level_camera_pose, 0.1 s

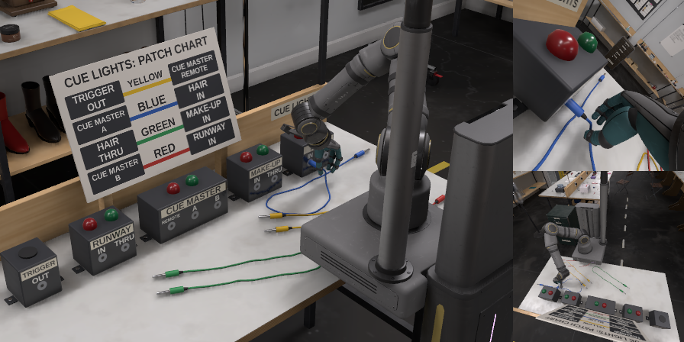R 182 1077 1817, -5 100 0, 76 4 65, 20, tips 13 23 104, 18 56 105, 3 56 106. Base. Camera 1120, 0 51 86, 100 0 0
R546769704495600500576504565020t500500500i500500500m500500500 B500500500

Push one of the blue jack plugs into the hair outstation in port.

R545770704495600500576504565013t500505500i500497501m500494500
